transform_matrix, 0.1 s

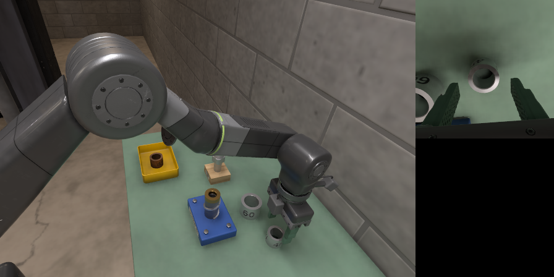R 741 -90 71, 0 0 -100, -24 -97 0, 64. Camera 388 -299 600, 42 68 -60, 87 -49 5
matrix: 0.970 -0.244 -0.002 0.741 -0.244 -0.970 0.000 -0.090 -0.002 0.001 -1.000 0.071; gripper: 0.064

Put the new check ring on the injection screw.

matrix: 0.970 -0.244 -0.003 0.741 -0.244 -0.970 0.000 -0.090 -0.003 0.001 -1.000 0.065
